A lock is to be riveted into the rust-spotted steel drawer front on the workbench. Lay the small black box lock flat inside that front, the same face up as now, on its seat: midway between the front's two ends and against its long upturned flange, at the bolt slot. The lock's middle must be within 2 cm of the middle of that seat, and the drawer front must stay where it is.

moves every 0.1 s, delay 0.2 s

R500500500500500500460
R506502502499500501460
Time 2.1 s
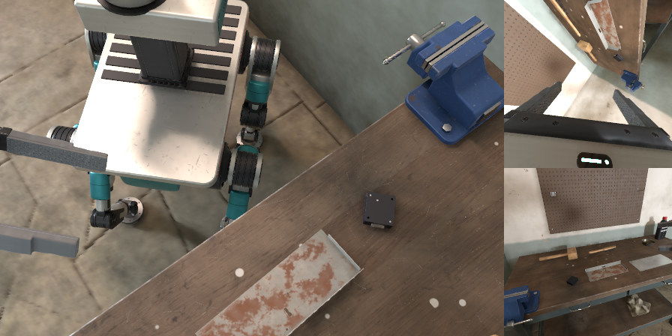C566 R457640299596524488501543590128e413578379

R515505504497501503464
R528509508493501507500
R539512510490502510500
R549516514487502514500
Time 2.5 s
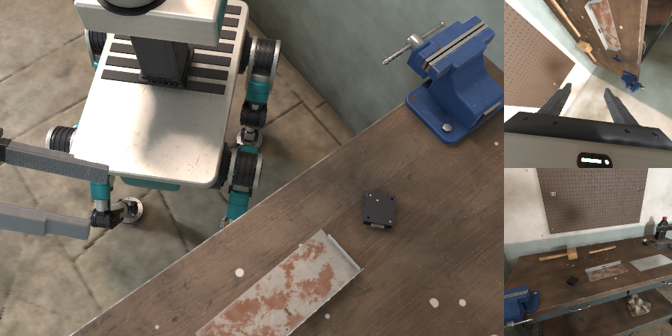C566 R460641300596526486500546589081e415576381

R556520516484502518500
R559523518482501522500
R561524518480500525500
R560525519480500527500
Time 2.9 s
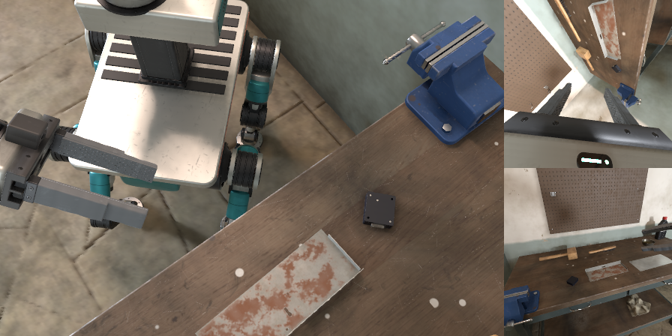C566 R477647304590539479493559580081e426567389

R559525519480499528500
R558526519480498529500
R556525518481496530500
R554526518483495532500
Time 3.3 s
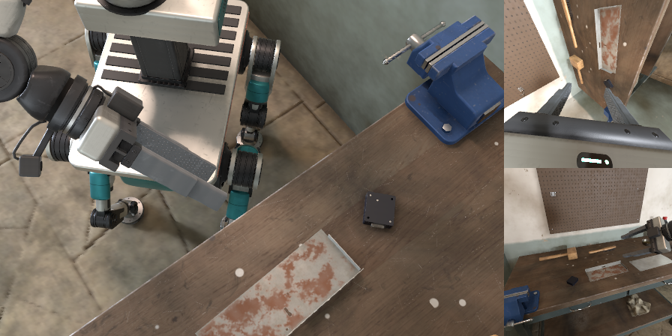C566 R496655310576558469473570566081e440560402

R553526518484494533500
R547522516486494529500
R540517513488495524500
R532512509490496519500
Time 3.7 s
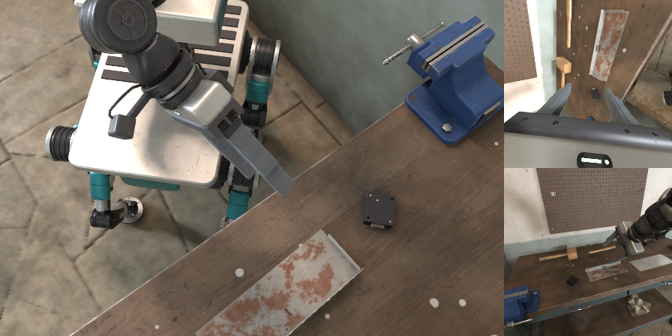C566 R513663316555575462445566551081e448558409

R529511508492496516500
R528511507494496515500
R528512508495495516500
R527513508495495516500
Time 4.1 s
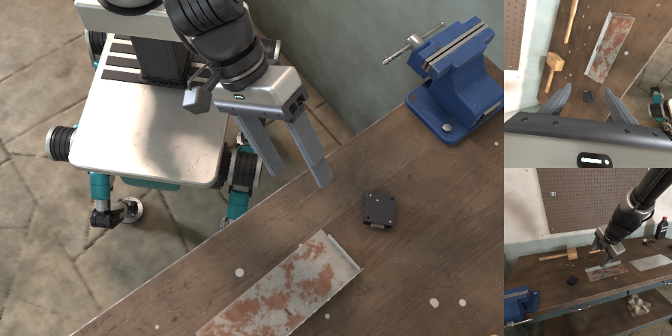C566 R523668319541581457430558542081e453558408

R527513508495495517500
R530516510495495519500
R539520512494494523500
R547526514494492527500
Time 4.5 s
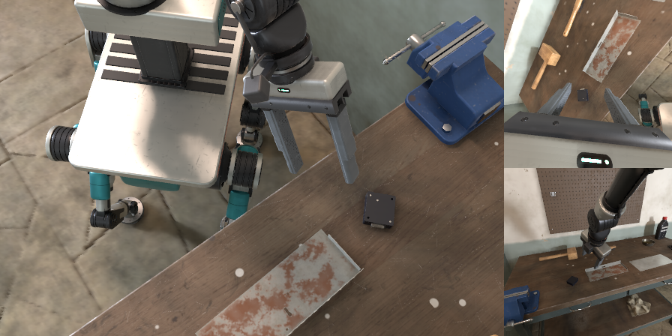C566 R531672322529585456418546535081e463560406

R552530515495491529500
R551533515496492528500
R548535514497492524500
R540535512498493520500
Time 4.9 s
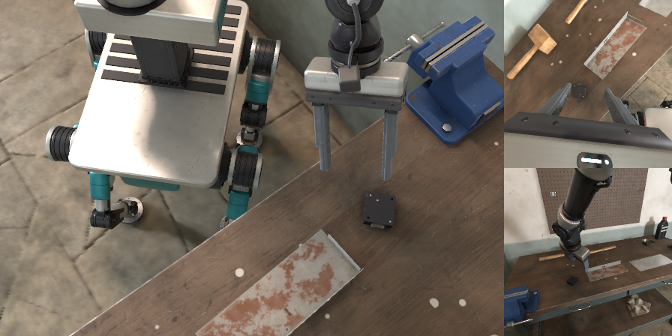C566 R547681326507588453406521526081e483568401

R531533507499495515500
R521529504500497511500
R513523501500498506500
R506516500
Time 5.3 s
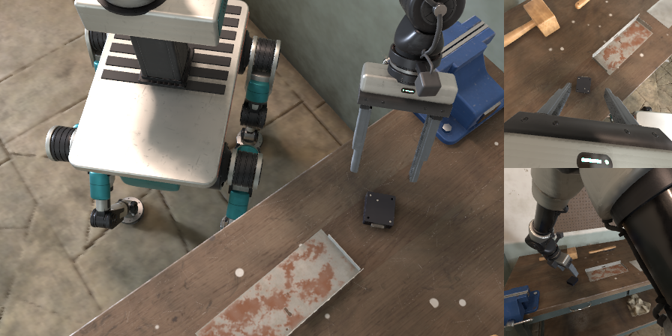C566 R558691329492587452402502520081e499579397

R503509499
R501504499
hold
hold
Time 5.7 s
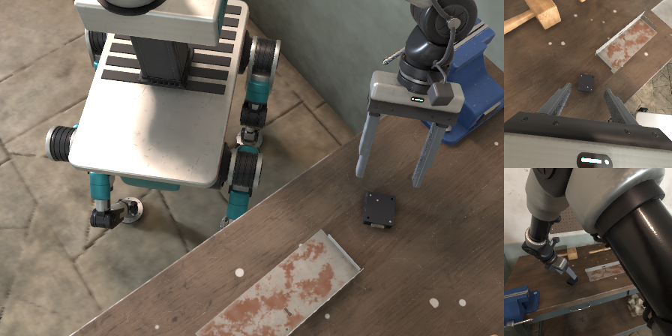C566 R559696329491587452402500519081e503582396

hold
R500506496
R501513493
R500522488
R500527485500499500500
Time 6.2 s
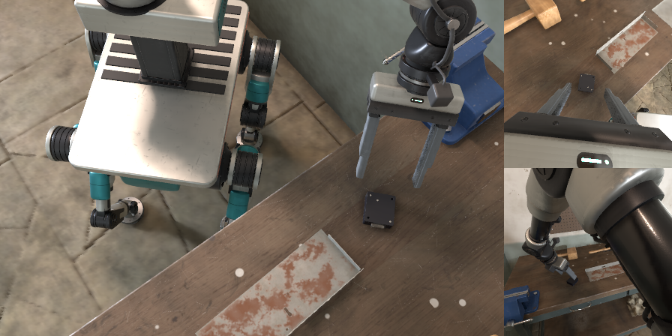C566 R559696329491587452402500519081e503583396

R499529483
R498529484
R498526486
R498522488
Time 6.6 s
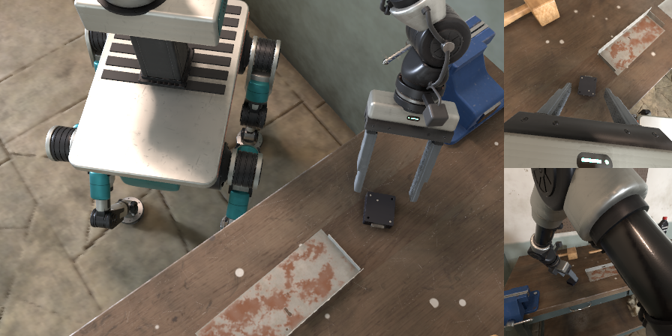C566 R559705324491587452402500518081e507588392

R499516491
R499511494
R499507496
hold
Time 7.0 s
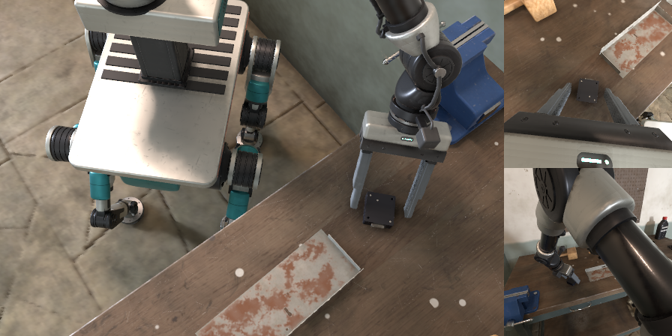C566 R559711320491587452402500518081e509592390

hold
R500500500500500500460
R500500500500500500460
R500500500500500500460
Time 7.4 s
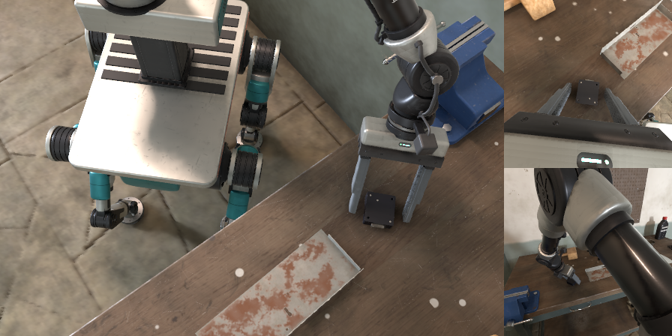C566 R559713320491587452402500518081e509592390

R500500500500500500460
R500500500500500500490
R500500500500500500490
R500500500500500500490
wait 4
R499493499
R496485498501499500500
R489474493500495500500
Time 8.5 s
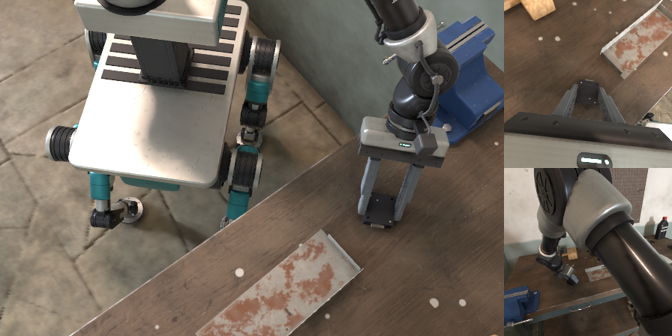C566 R558713320491587452402500518049e509592390

R481469488500491500500
R471469481500485500500
R462472476500481500500
R458478473500479500500
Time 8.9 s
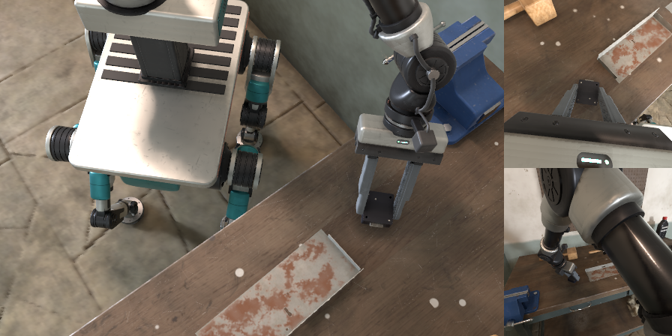C566 R555705317494587452401500512049e502585389

R457483473500477500500
R458488473500477500500
R459492472500477500500
R460495472500477500500
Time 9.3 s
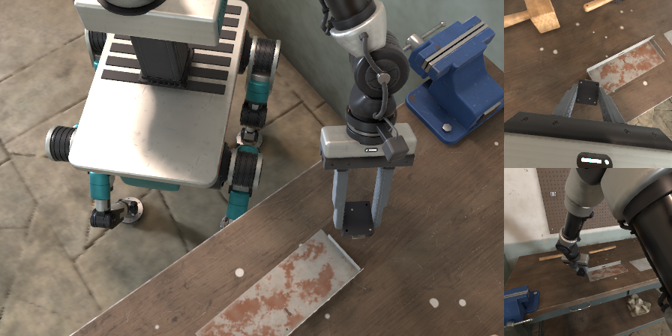C566 R542698309506587452401500489049e488576386

R460498471500477501500
R460501470500476500500
R459504468500476500500
R460507466500478500500
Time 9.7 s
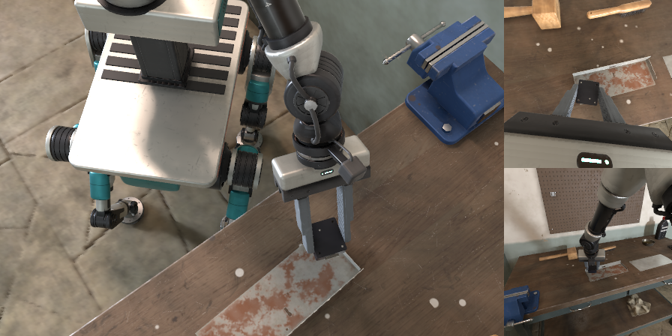C566 R530697300517588455407500464049e472574378

R463509465500480500500
R470511468500484499500
R478513472499489499500
R488512479499493499500
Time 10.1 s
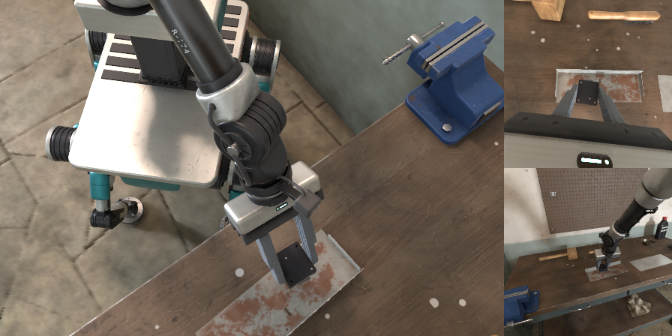C566 R518700290527588461418500443049e453580366

R496510486
R499507492
R500504496
R500502498
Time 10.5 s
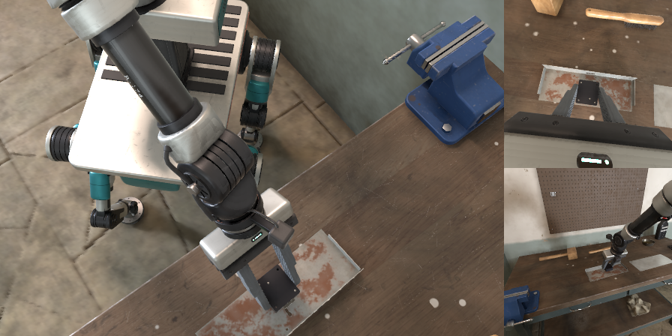C566 R514704283531587463423500437049e447585360

hold
hold
hold
R501504499
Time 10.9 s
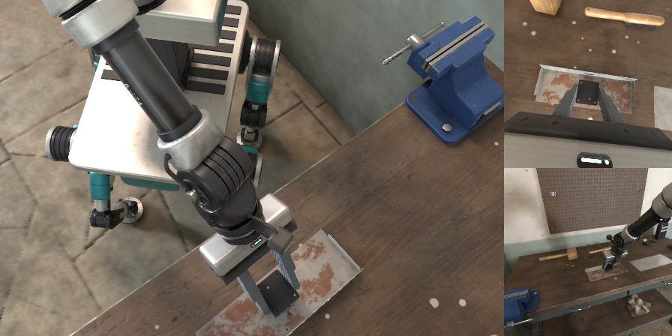C566 R514704282531587462423500436049e447585360

R503509497
R505514495
R507516493
R507515493
R506514493
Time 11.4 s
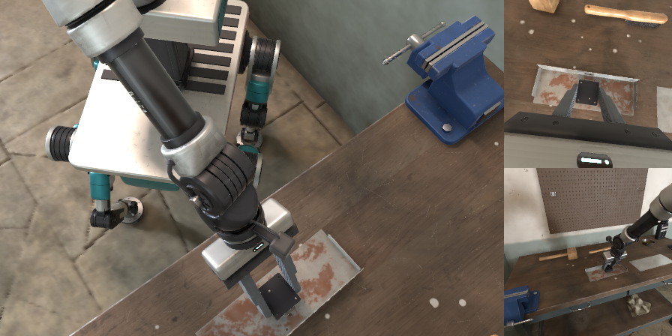C566 R515707281531587463423500436049e448587358

R506509493499500500500
R505507494
R504504495
R504502495
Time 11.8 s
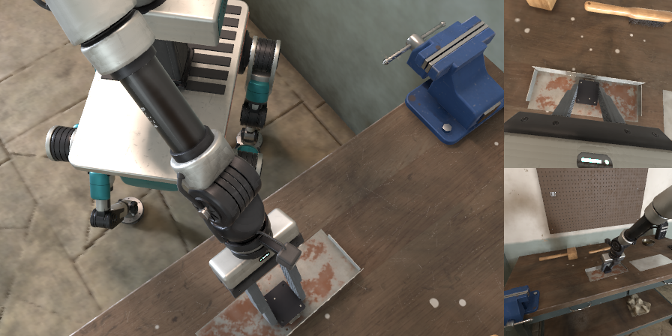C566 R517712279531587462423500436049e452591355

R504500495
R503500496
R503500497
hold
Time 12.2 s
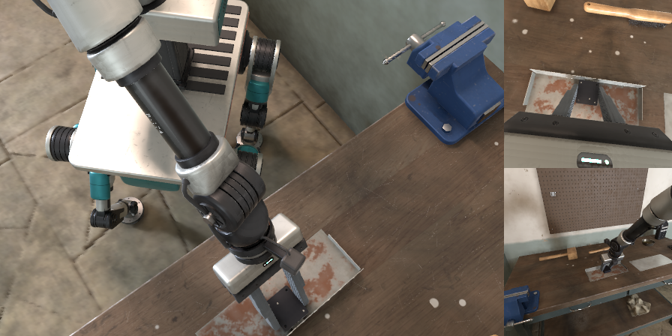C566 R518712277531587462423500436049e452592354

hold
hold
R500501500500500500524
hold
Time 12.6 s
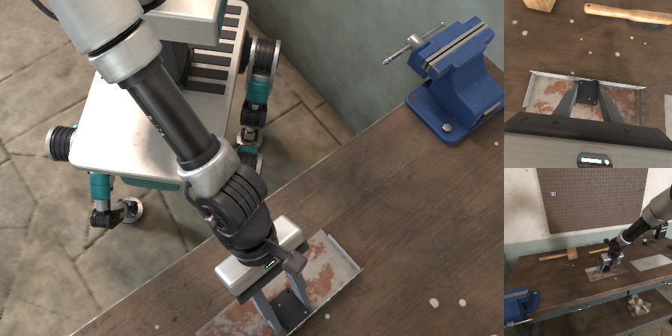C566 R519712277531587462423500436049e452593354

hold
R500500500
R499498501
R498493503
R495486506
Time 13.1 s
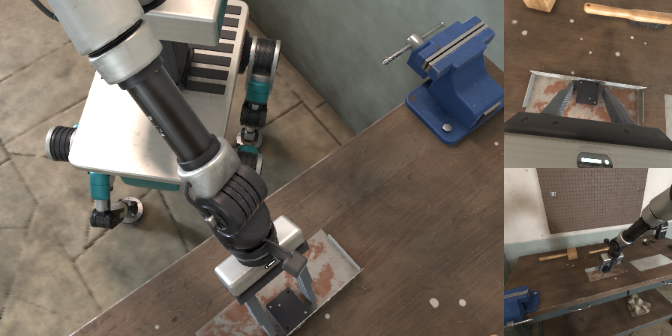C566 R519712277531587462423500436073e453593354

R492476510
R489466514
R486456517
R484451519
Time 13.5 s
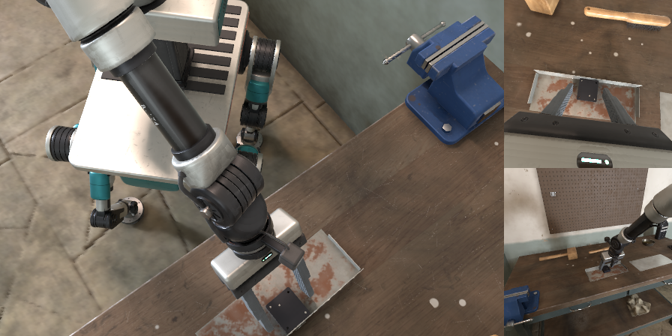C566 R516706279531587462423500437073e450588358

R485451518
R487456517
R490464514e480483522
R492472511
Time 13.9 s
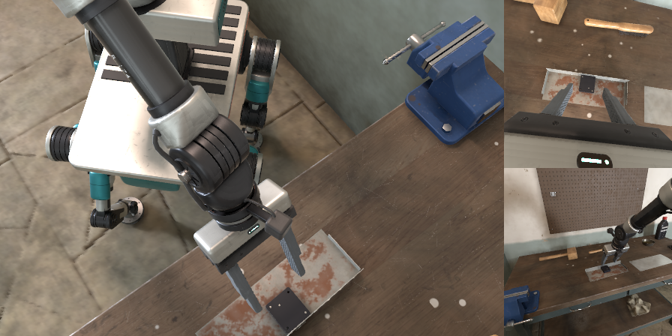C566 R512691285531587461423499437073e443578367

R494482506
hold
hold
hold
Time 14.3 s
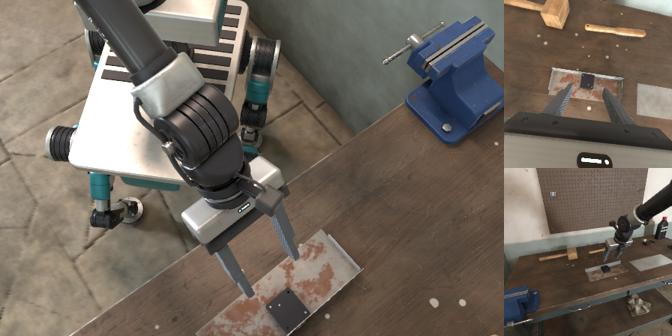C566 R510684288531587462423499436073e439575371

hold
hold
hold
hold
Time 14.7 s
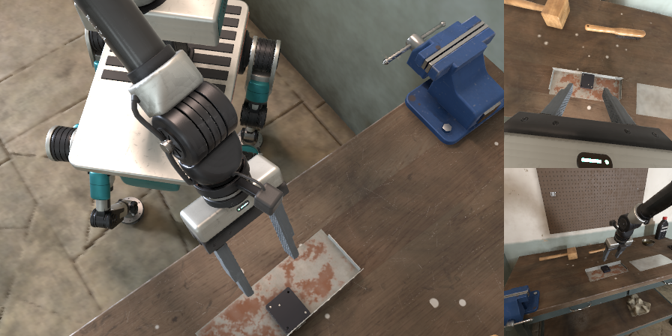C566 R509683288531587462423500436073e438575371

hold
hold
hold
hold
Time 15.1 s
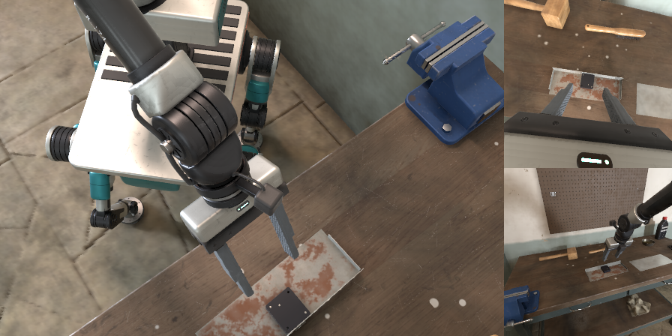C566 R510684288531587462423500436073e438575371

done
